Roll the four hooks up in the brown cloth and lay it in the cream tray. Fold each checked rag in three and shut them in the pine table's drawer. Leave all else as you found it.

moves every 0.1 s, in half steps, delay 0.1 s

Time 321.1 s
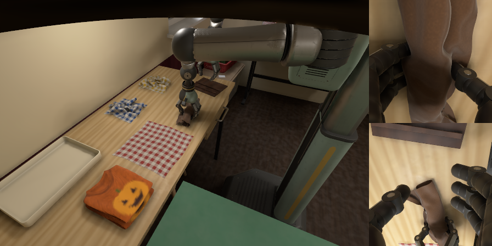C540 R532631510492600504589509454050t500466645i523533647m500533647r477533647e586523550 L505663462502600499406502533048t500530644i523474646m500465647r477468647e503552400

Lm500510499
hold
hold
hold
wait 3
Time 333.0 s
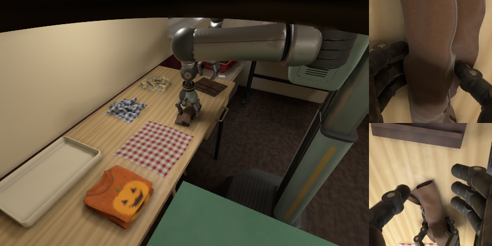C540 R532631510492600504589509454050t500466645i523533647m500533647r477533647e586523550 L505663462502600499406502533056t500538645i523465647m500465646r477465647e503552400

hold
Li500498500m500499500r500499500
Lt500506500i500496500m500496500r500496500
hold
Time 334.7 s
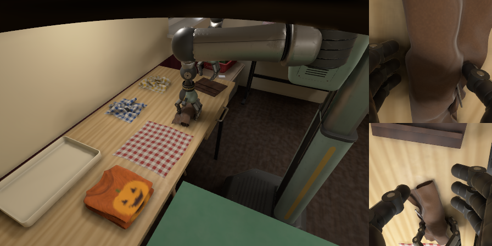C540 R532631510492600504589509454050t500466645i523533647m500533647r477533647e586523550 L505663462502600499406502533075t500548645i523455647m500455647r477455647e503552400

L501496497i500499500m500499500r500499500
R500500496t500498500i500502500m500501500r500502500 L501488497i500498500
R498502492r500501500 L501480497t500501500m500498500r500498500
R497506490t500496500i500504500m500503500r500503500 L501472497i500498500
R496506489t500499500i500501500m500501500r500501500 L500466496m500498500
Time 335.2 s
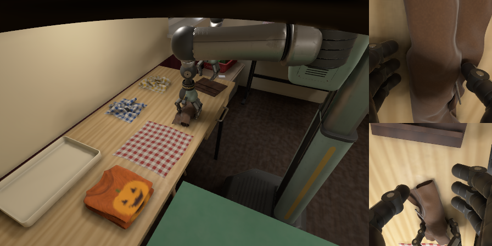C540 R532631510492600504589509454052t500464645i523534647m500534647r477534647e585523549 L505660462502600499406502533076t500548645i523454647m500454647r477454647e502550399

R496506489t500496500i500504500m500504500r500504500 L500466496t500502500i500498500m500498500r500498500
R493508488t500499500i500501500m500501500r500502500 L500470496
R493508488t500495500i500504500m500505500r500505500 L500474496t500502500i500498500m500498500r500498500
R493508488t500499500i500501500m500501500r500501500 L500482496t500501500i500500499m500500499r500500499
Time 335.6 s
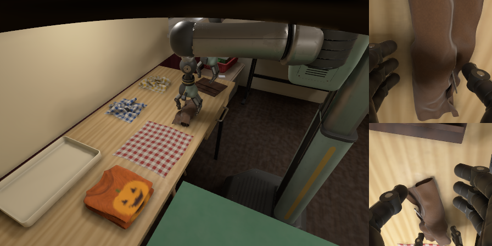C540 R530633508492600504589508454057t500462645i523537647m500536647r477537647e583524548 L505654462502600499406502533079t500549645i523452647m500452647r477452647e502547398

R492510486500498500500t500495500i500504500m500504500r500504500 L499492491500498500500r500501500
R491512484499496498500t500498500i500501500m500501500r500501500 L498496485500496500500t500498500i500501500m500501500
R490512483498496497500t500495500i500504500m500505500r500504500 L496498477500494500500t500496500i500501500m500501500r500502500
R488514479498496497500t500499500i500501500m500501500r500501500 L493500472t500498500i500503500m500503500r500502500
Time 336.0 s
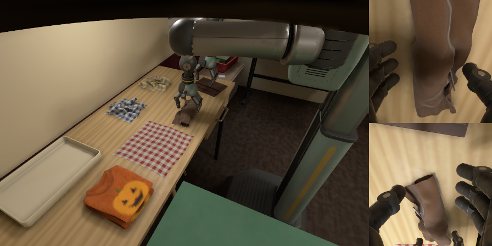C540 R528636505493600503589507456063t500459645i523539647m500539647r477539647e578527545 L504651459502600499405502531079t500549645i523453646m500453646r477453646e501545394

R485516479498496497500t500496500i500505500m500505500r500504500 L491500466501496502500i500502500m500502500r500501500e494496474
R484518477498494497500t500498500i500502500m500501500r500502500 L491500461501494502500t500496500i500503500m500504500r500503500e493494472
R484518477499494498500t500495500i500505500m500505500r500505500 L489498458t500498500m500502500
R484518477499496498500t500498500i500501500m500501500r500501500 L490500455500496500500t500499500r500502500
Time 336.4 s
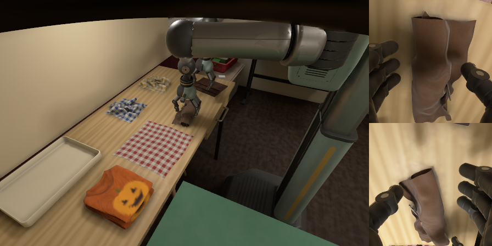C540 R525639501496600501591504459068t500456645i523542647m500542647r477542647e575529542 L502652453501600500404501528075t500547645i523455646m500455646r477454646e500544389

R483520475498496497500t500495500i500504500m500504500r500504500 L489500453500496500500t500495500i500505500m500504500r500504500
R483520475498496497500t500498500i500501500m500501500r500502500 L487500454500496500500t500497500i500503500m500503500
R483520475499496498500t500495500i500505500m500505500r500505500 L488500456501496502500i500502500m500502500r500502500
R483520475499496498500t500498500i500502500m500502500r500502500 L490500455499494503500t500494500i500503500m500504500r500504500
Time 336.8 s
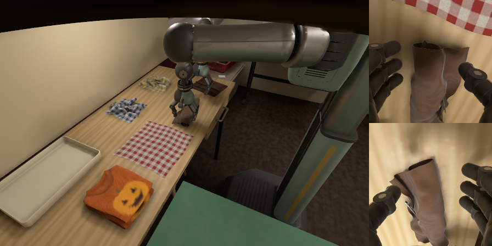C540 R521644496498600500592501462075t500453645i523545647m500545647r477545647e569533536 L499652443501600500403501525068t500544645i523458646m500458646r477458646e499544379

R481518476499494498500t500495500i500505500m500505500r500505500e475514469 L492498458498494501500t500499500i500501500m500500501r500501500
R484518477498494497500t500499500i500501500m500501500r500501500e474514464 L491498461500496500500t500496500i500502500m500502500r500502500
R485518479498496497500t500496500i500504500m500505500r500504500 L492500467501496502500t500499500m500501500r500501500
R485518479499496498500t500499500i500501500m500501500r500501500 L495502475501496502500t500498500
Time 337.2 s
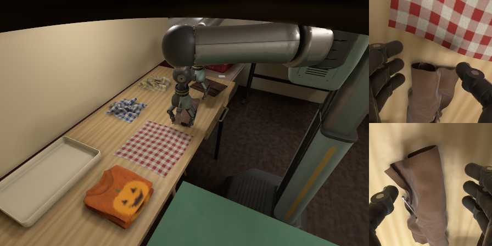C540 R516648490501600499594499465082t500450645i523549647m500549647r477549647e564536530 L497652434500600500402500522064t500541645i523460646m500459647r477460646e499543371

R484514481499496498500t500495500i500504500m500504500r500504500 L497498488t500494500i500504500m500504500r500504500
R488514484498496497500t500499500i500501500m500501500r500501500 Lt500499500i500501500m500501500r500501500
R490512487499496498500t500495500i500504500m500504500r500504500 Lt500501500i500501500m500501500r500501500
R493510488499496498500i500504500m500504500r500504500 Lt500502500
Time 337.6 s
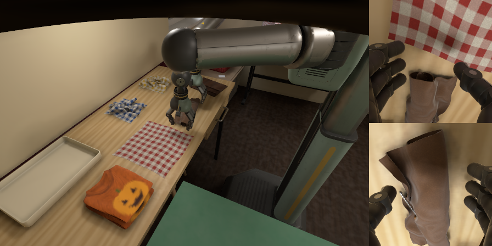C540 R513652486504600498595496468087t500447645i523551647m500551647r477552647e561539524 L496652430500600501402500520058t500537645i523462646m500462647r477462646e499543367

R498504492499496498500
hold
hold
hold
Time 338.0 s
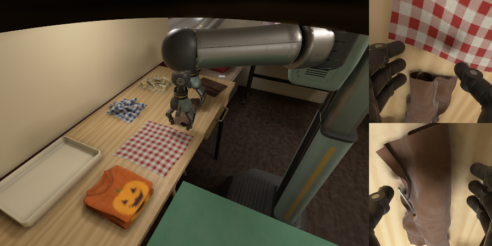C540 R512654484505600497595495471093t500444645i523555647m500555647r477555647e559541522 L496652430500600500402500520059t500539645i523462646m500462647r477462646e499543367

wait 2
R502500503 L503496501
hold
R504500502
L501498502
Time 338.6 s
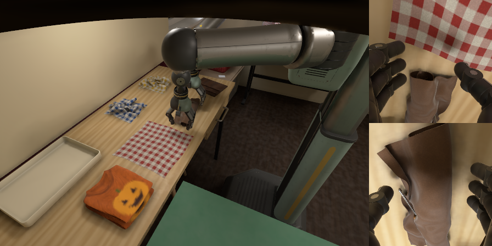C540 R512654485505600497595495471094t500444645i523555647m500555647r477555647e559541522 L496652431500600500402500520059t500539645i523462646m500462647r477462646e499543367

hold
hold
R503502501
R503508498
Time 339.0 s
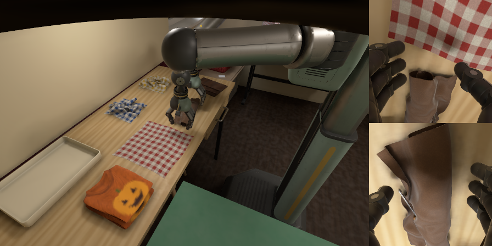C540 R512654485505600497595495471094t500444645i523555647m500555647r477555647e559541522 L496652431500600500402500520059t500539645i523462646m500462647r477462646e499543367

R503514498
R503516498
R503516498
R503516498
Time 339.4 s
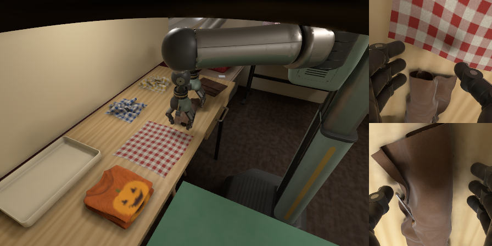C540 R512658484505600497595495471094t500444645i523555647m500555647r477555647e559544521 L496652431500600500402500520059t500539645i523462646m500462647r477462646e499543367

R502512496
R502506496
R503502494
R503502494
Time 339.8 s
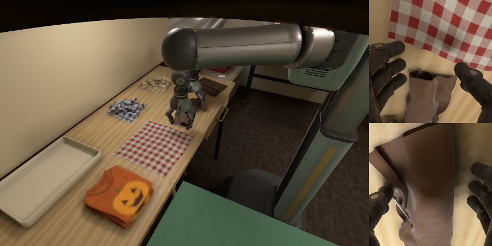C540 R512660484505600498595495471094t500444645i523555647m500555647r477555647e558545520 L496652431500600500402500520059t500539645i523462646m500462647r477462646e499543367

R503500494
R502498492
R502498492
R502498492
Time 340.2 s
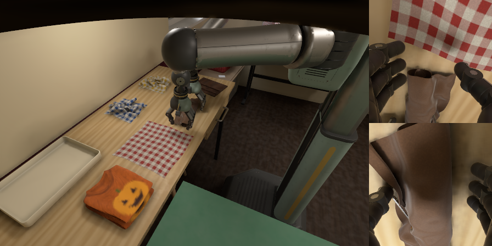C540 R512660482505600497595495471094t500444645i523555647m500555647r477555647e558546519 L496652431500600500402500520059t500539645i523462646m500462647r477462646e499543367

R502498492
R504498491
R504498491
R502496492
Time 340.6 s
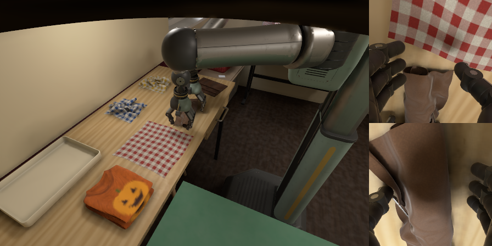C540 R512660480505600497595495470094t500444645i523555647m500555647r477555647e557546518 L496652431500600500402500520059t500539645i523462646m500462647r477462646e499543367

R502496492
R501498495
R502498496
hold
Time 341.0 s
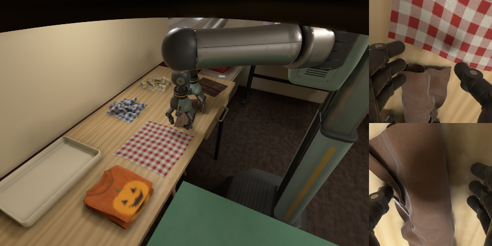C540 R512660478505600497595495471094t500444645i523555647m500555647r477555647e557546517 L496652431500600500402500520059t500539645i523462646m500462647r477462646e499543367

R503498501
hold
Lt500501500
Lt500506502i500490502m500495502r500490502
Lt500517504i500471501m500483503r500471501
Lt500527502i500452493m500476502r500452493
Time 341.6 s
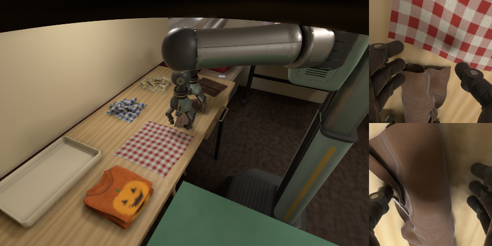C540 R512660478505600497595495471094t500444645i523555647m500555647r477555647e557546517 L496652431500600500402500520064t500541646i523457648m500459647r477458648e499543367

Lt500529500i500455488m500470499r500455488
Li500467486m500478497r500467486
Lt500514497i500482489r500482490
Lt500505498i500489492r500489493
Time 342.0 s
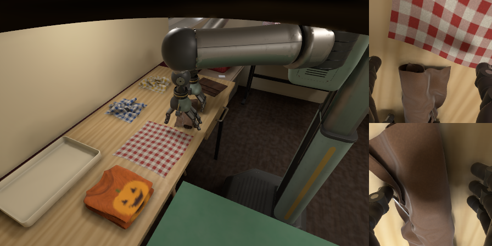C540 R512660478505600497595495471094t500444645i523555647m500555647r477555647e557546517 L496652431500600500402500520123t500570647i523408637m500429648r477409637e499543367

Lt500505498i500492494r500492494
Ri500499500r500499500 L503498501r500494495
R504492502m500499500 L505496504t500503499i500496497
R502484503t500502500 L505494509
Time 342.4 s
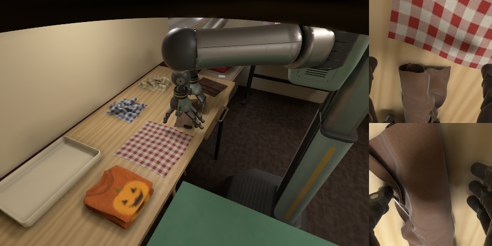C540 R512660478505600497595495471094t500444645i523555647m500555647r477555647e557545518 L496652431500600500402500520126t500575645i523398630m500427647r477398630e499543367

R501478506i500501500m500501500r500501500 L506490510
R501478506t500505500i500498500m500499500r500499500 L506490510
R501476506t500502500m500498500r500498500 L505490513
R502478508t500501500i500499500m500500499r500500499 L505488513
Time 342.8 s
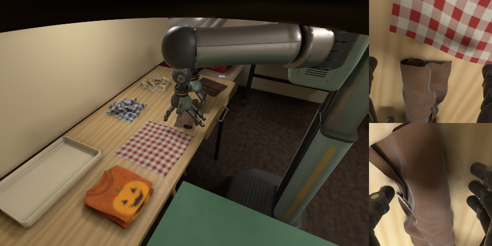C540 R512655479505600498595495471090t500447645i523554647m500554647r477554647e558542519 L497650434500600501402500520126t500575645i523397629m500427647r477397629e499543369

R505484509t500504500i500498500m500498500r500498500 L506488515
R505488509t500501500i500498500 L507490517
R505492509497502499500t500502500i500496500m500495500r500495500 L508494518
R505496509493502500500t500502500i500496500r500495500 L508496518
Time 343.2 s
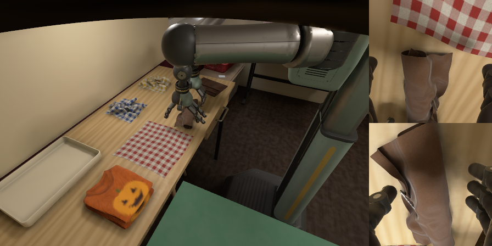C540 R512653481505600497595495470087t500448645i523552647m500553647r477553647e559541521 L497649436500600500402500520126t500576645i523397629m500427647r477397629e499542371

R506500510492502498500i500496500m500496500 L509498520501504497500
R507500512492502498500i500495500m500495500r500495500 L510498524504510495500
R509500511492500498500t500502500i500495500m500495500r500495500 L513498530506512494500
R509500511492500498500t500503500i500495500m500495500r500495500 L517500532506512494500
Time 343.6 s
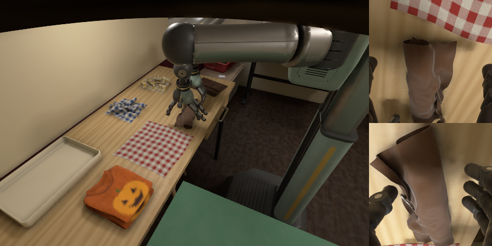C540 R513653483506599491595492469081t500449645i523547647m500548647r477547647e561541525 L499649441502600502403502525126t500576645i523397629m500427647r477397629e499542375

R510500513492502498500i500496500m500496500r500496500 L518500538508514493500
R513502513490502499500t500504500i500496500m500495500r500496500 L518500543508514493500e499502531
R512502512490502499500e510500517 L521502543506512494500
R510500513492502498500t500504500i500496500m500495500r500496500e507500512 L521502543507512496500
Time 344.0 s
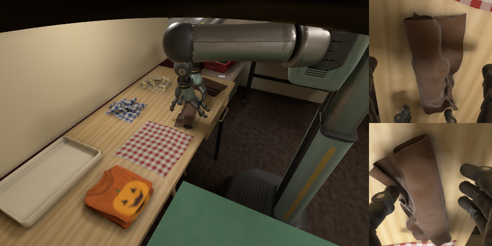C540 R515653486507598483594488469071t500453645i523542647m500542647r477542647e564542530 L503649451508599507407505535126t500576645i523397629m500427647r477397629e499543381

R510500513493502500500t500504500r500496500 L522502545509512495500
R512502512493502500500i500495500m500496500r500495500 L519502544506512494500
R512502512492502498500t500504500m500497500 L519504544506512494500
R513500513492502498500t500504500i500495500m500496500r500496500 L519504544506514494500
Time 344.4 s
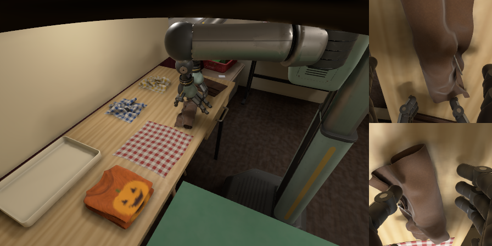C540 R517654488508597479594485469065t500456645i523538647m500538647r477538647e566543533 L507650460513599510410507543126t500576645i523397629m500427647r477397629e499545386

R512500512492500498500t500504500r500497500 L518504538506514494500
R511500510492500498500t500505500i500496500m500496500r500496500 L518504534508512493500
R508500509492502498500t500505500 L515504529509512495500
R507500508492502498500t500505500i500496500m500496500r500496500 L511504523507512496500
